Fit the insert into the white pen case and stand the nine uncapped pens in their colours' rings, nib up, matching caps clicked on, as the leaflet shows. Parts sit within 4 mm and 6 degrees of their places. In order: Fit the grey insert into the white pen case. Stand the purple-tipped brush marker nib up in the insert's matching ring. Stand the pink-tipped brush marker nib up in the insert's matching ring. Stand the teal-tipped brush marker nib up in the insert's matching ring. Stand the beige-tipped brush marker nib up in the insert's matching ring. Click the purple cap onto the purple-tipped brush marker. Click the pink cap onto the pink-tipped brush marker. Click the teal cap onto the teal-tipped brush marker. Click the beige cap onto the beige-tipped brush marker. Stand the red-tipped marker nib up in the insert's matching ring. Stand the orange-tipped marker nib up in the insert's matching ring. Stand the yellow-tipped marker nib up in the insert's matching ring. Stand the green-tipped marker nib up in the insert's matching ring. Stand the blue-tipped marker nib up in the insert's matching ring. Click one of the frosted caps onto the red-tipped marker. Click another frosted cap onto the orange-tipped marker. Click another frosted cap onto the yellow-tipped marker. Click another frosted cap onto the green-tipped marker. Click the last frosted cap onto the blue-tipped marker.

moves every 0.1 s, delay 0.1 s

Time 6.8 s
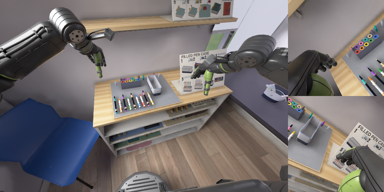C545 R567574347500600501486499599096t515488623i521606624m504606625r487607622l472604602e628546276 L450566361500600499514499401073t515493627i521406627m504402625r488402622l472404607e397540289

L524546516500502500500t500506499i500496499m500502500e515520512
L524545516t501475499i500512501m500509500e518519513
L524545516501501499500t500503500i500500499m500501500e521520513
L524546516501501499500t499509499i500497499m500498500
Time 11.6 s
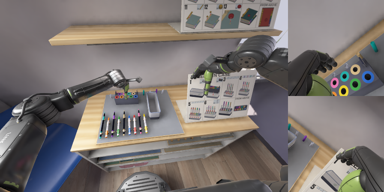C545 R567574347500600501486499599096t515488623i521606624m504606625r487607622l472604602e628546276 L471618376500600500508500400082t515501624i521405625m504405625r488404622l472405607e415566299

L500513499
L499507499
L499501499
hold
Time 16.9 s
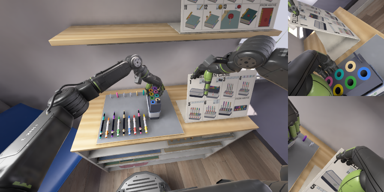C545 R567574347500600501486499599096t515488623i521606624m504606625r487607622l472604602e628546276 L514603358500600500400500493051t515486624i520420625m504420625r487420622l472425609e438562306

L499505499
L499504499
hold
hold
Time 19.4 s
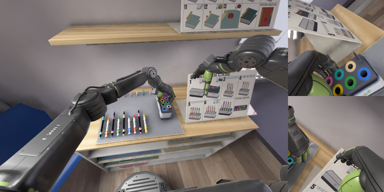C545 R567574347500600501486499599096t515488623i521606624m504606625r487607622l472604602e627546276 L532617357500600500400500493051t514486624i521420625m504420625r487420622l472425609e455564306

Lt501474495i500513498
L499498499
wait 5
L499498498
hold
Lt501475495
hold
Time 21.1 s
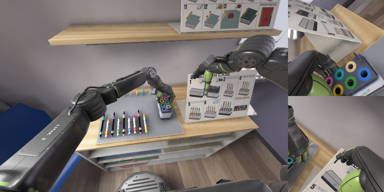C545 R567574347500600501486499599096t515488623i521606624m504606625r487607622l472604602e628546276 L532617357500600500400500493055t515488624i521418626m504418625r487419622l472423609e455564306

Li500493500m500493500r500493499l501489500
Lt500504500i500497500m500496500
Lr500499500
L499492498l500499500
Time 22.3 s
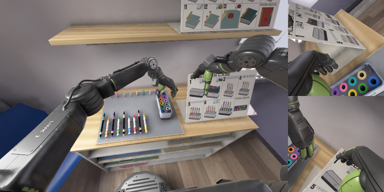C545 R567574347500600501486499599096t515488623i521606624m504606625r487607622l472604602e628546276 L532604357500600500400500493069t515495624i521411626m504411625r487411622l473411609e453558307

Lt507485501i500515500m500515500r500515500l496500500
Lt507473500i500520500m499516502r499518502l495516503
Lt505476500i500519500m500525493r500525495l498525503
Li500512500m501524491r501524493l503524501
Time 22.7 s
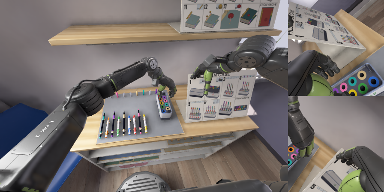C545 R567574347500600501486499599096t515488623i521606624m504606625r487607622l472604602e628546276 L532604357500600500400500493035t521477625i521428626m503425626r487426623l469423612e453558307

Lm501523489r502523490l507522497
Lm501520486r502521488
Lm501518484r503519486
Lm501516483r502517484l500499500
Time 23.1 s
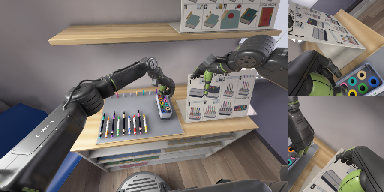C545 R567574347500600501486499599096t515488623i521606624m504606625r487607622l472604602e628546276 L532605357500600500400500493007t521468625i521436626m505456610r490457609l477454609e453558307

Lm500513482r502514482
Lm500508485r502510484
Lm500503488r501505487
Lm500499491r500501490
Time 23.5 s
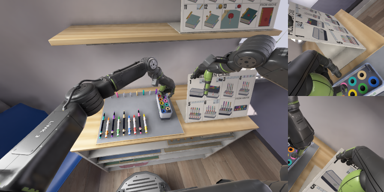C545 R567574347500600501486499599096t515488623i521606624m504606625r487607622l472604602e628546276 L532605357500600500400500493000t521468625i521436626m505471588r492474587l478455609e453558307

Lm500498492r500499492
Lm500497493r500498492l497491502
Lm500497493r500498493l499496501
Lm500496493r499497493
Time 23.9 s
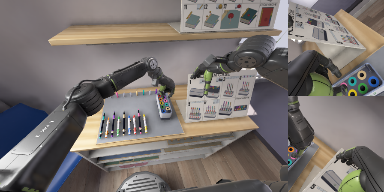C545 R567574347500600501486499599096t515488623i521606624m504606625r487607622l472604602e628546276 L532605357500600500400500493001t521468625i521436626m505469577r492473576l477452610e453558307

Lm500496494r499497493l500499500
Lm500496495r499496494
Lr500496494
Lr500496496
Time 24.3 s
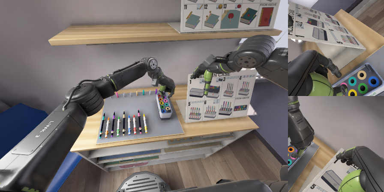C545 R567574347500600501486499599096t515488623i521606624m504606625r487607622l472604602e628546276 L532605357500600500400500493004t521468625i521436626m505463569r491468567l478455609e453558307

hold
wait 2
Ll496491502
Ll499496501
hold
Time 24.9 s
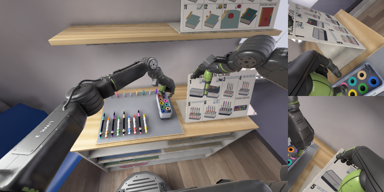C545 R567574347500600501486499599096t515488623i521606624m504606625r487607622l472604602e628546276 L532605357500600500400500493004t521468625i521436626m505463569r491465564l477452610e453558307

Ll500499500
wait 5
Ll496491502
Ll499496501
Ll500498500
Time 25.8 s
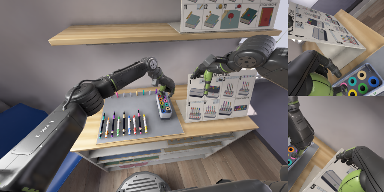C545 R567574347500600501486499599096t515488623i521606624m504606625r487607622l472604602e628546276 L532605357500600500400500493004t521468625i521436626m505463569r491465564l477453610e453558307

hold
hold
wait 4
Ll496491502
Ll498496501
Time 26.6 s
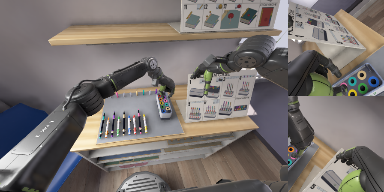C545 R567574347500600501486499599096t515488623i521606624m504606625r487607622l472604602e628546276 L532605357500600500400500493004t521468625i521436626m505463569r491465564l478455609e453558307

Ll499498501
hold
Ll500499500
Ll501500499
Ll501502499
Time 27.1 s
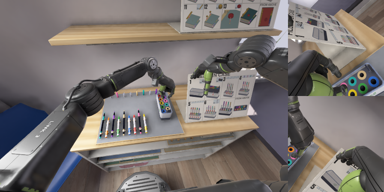C545 R567574347500600501486499599096t515488623i521606624m504606625r487607622l472604602e628546276 L532605357500600500400500493004t521468625i521436626m505463569r491465564l477452610e453558307

Ll502505497
Ll503506496
Ll502505496
Ll502505496
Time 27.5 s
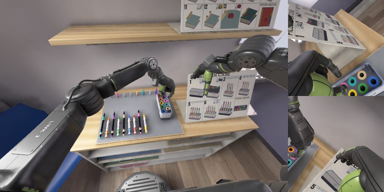C545 R567574347500600501486499599096t515488623i521606624m504606625r487607622l472604602e628546276 L532605357500600500400500493004t521468625i521436626m505463569r491465564l479458607e453558307

Ll502505495
Lr500502509l502505495
Lr499497515l502504495
Lr499496516l501504495
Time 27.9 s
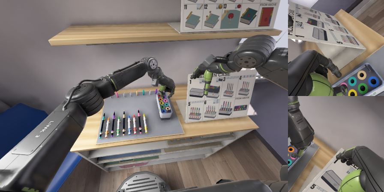C545 R567574347500600501486499599096t515488623i521606624m504606625r487607622l472604602e628546276 L532605357500600500400500493004t521468625i521436626m505463569r491466566l482464600e453558307

Lr499497513l501503494
Lr500499510l502503494
Lr500500508l502502494
Lr500500508l502502493
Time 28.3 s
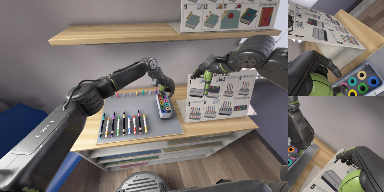C545 R567574347500600501486499599096t515488623i521606624m504606625r487607622l472604602e628546276 L532605357500600500400500493004t521468625i521436626m505463569r490463584l482468594e453558307

Lr500500508l502502493
Lr500499508l502501493
Lr500499508l502501493
Lr500498508l501500493
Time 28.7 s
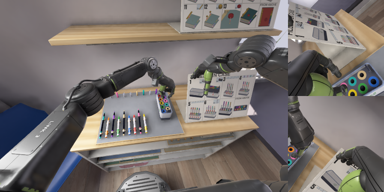C545 R567574347500600501486499599096t515488623i521606624m504606625r487607622l472604602e628546276 L532605357500600500400500493004t521468625i521436626m505463569r490463595l483471585e453558307

Lr500498508l500500493
Lr499497507l500500493
Lr501507490l499498495
Lr502514482l499499494
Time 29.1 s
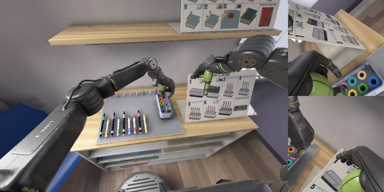C545 R567574347500600501486499599096t515488623i521606624m504606625r487607622l472604602e628546276 L532605357500600500400500493004t521468625i521436626m505463569r490460606l484471575e453558307

Lr501513482l499498494
Lr500506485l499498493
Lr500501490l499498494
Lr500499492l499497494
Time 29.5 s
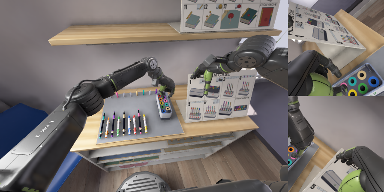C545 R567574347500600501486499599096t515488623i521606624m504606625r487607622l472604602e628546276 L532605357500600500400500493004t521468625i521436626m505463569r492474585l482469567e453558307

Lr499498492l499497495
Lr499498493l499497496
Lr499497493
Lr500496494
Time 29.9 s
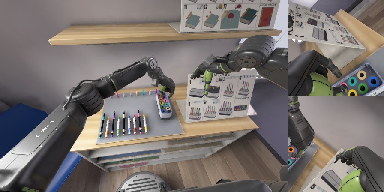C545 R567574347500600501486499599096t515488623i521606624m504606625r487607622l472604602e628546276 L532605357500600500400500493004t521468625i521436626m505463569r491472573l481465560e453558307

Lr500496494
Lr500496495
hold
Rt506505502i500497501m500492500r500492500l500495503
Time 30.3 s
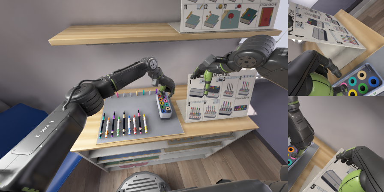C545 R567574347500600501486499599096t515488623i521606624m504606625r487607622l472604602e628546276 L532605357500600500400500493004t521468625i521436626m505463569r491467566l480464559e453558307

Rt506522502i500492502m500477500r500483502l500486506
Rt504534502i501476505m500475501r499473502l497480508
Rt501529499i501473503m499482502r497475501l496475506
Ri500472501m500477495r499474497l498475503
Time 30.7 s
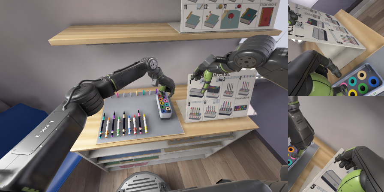C545 R567574347500600501486499599067t520509626i521595627m504586626r487589624l471591608e628546276 L532605357500600500400500493004t521468625i521436626m505463569r491466564l480464559e453558307

Rm500476493r502475494l504477500
Rt500501500i499488497m501478492r503476491l507479497
Ri500493497m501482493r503478489l508480494
Ri500495498m501485494r503480486l508481492
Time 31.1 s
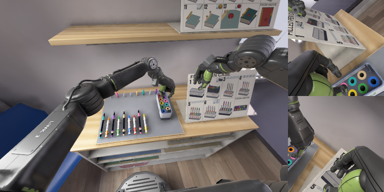C545 R567574347500600501486499599023t520524624i521566628m504558620r488555618l472560611e628546276 L532605357500600500400500493004t521468625i521436626m505463569r491466564l480464559e453558307

Rr503482484l507482489
Rr502484483l506486490
Rr501489484l504491491
Rr501494487l503495492
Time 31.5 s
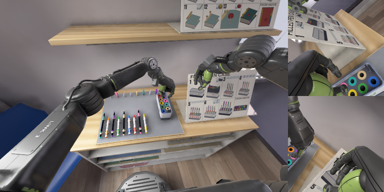C545 R567574347500600501486499599014t521524625i521561626m505543614r491530598l480535599e628546276 L532605357500600500400500493004t521468625i521436626m505463569r491466564l480464559e453558307

Rr500502494l500504499
Rr500500491l503499494
Rr500500491l504498492
Rr500500490l504496491
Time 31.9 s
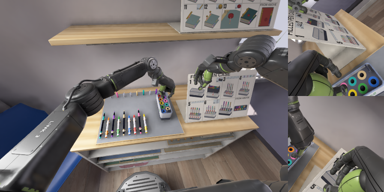C545 R567574347500600501486499599013t521524625i521561626m505543614r492527585l480532592e628546276 L532605357500600500400500493004t521468625i521436626m505463569r491466564l480464559e453558307

Rr500502492l503498492
Rr499503493l502499493
Rr499503493l502500493
Rr499504494l502501493
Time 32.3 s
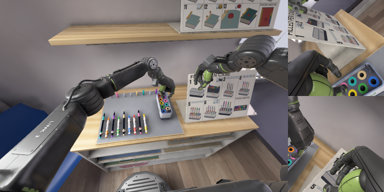C545 R567574347500600501486499599013t521524625i521561626m505543614r492528573l482528580e628546276 L532605357500600500400500493004t521468625i521436626m505463569r491466564l480464559e453558307

Rr499504494l502501493
Rr499504495l501502494
Rl501502494
Rl501502494
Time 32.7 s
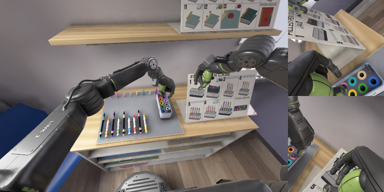C545 R567574347500600501486499599013t521524625i521561626m505543614r491533564l482529572e628546276 L532605357500600500400500493004t521468625i521436626m505463569r491466564l480464559e453558307

Rl501502494
Rr500497508l500503494
Rl500503494
Rr500497508l500503495
